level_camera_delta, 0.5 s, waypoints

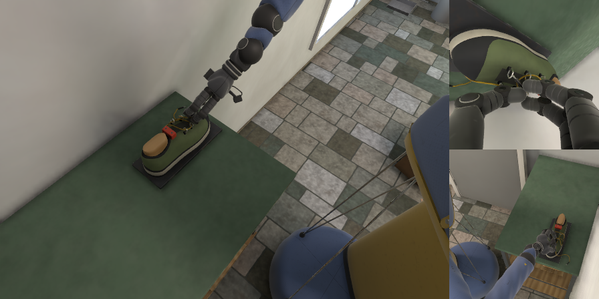R -74 673 550, -65 63 -42, 0 -55 -84, 0, tips 0 -8 157, 15 7 160, -15 6 159. Base. Camera 792, 4 84 54, 100 -5 0

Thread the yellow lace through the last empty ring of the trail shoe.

R506509499513492499500t500501499i500499500m500501500
